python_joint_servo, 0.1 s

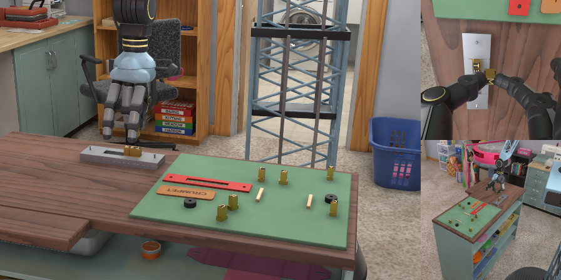R joints 51 70 14 94 -38 18 0, 582 -428 917, 6 0 -100, 98 -17 6, 8, tips 0 -18 175, 30 94 177, 0 14 177, -30 94 176. Torso joints 840. Camera 1850 -148 1359, -93 -7 -35, -9 100 3
arm.servo_j([0.890, 1.222, 0.246, 1.637, -0.669, 0.305, 0.003])
arm.gripper.move(0.008)
arm.move_thumb(0.000, -0.018, 0.175)
arm.move_index(0.030, 0.094, 0.177)
arm.move_middle(0.000, 0.014, 0.177)
arm.move_ring(-0.030, 0.094, 0.176)
torso.move(0.840)

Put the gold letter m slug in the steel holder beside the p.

arm.servo_j([0.966, 1.255, 0.258, 1.603, -0.683, 0.317, -0.071])
arm.gripper.move(0.000)
arm.move_thumb(0.000, -0.007, 0.171)
arm.move_index(0.030, 0.095, 0.176)
arm.move_middle(0.000, -0.003, 0.170)
